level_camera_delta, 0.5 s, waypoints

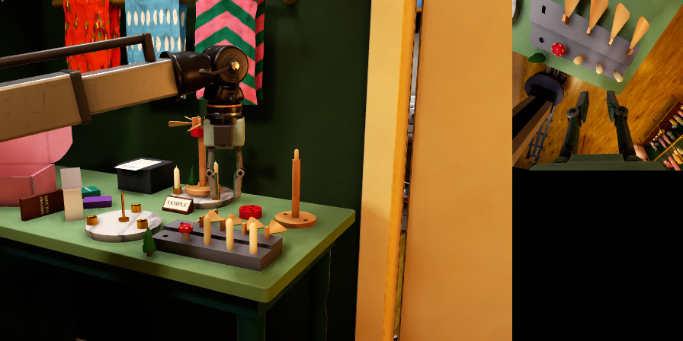R -57 269 961, 0 100 0, 100 0 0, 30. Base. Camera 426, 0 24 97, 100 0 0

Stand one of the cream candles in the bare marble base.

R460536552500492501500 B500500500
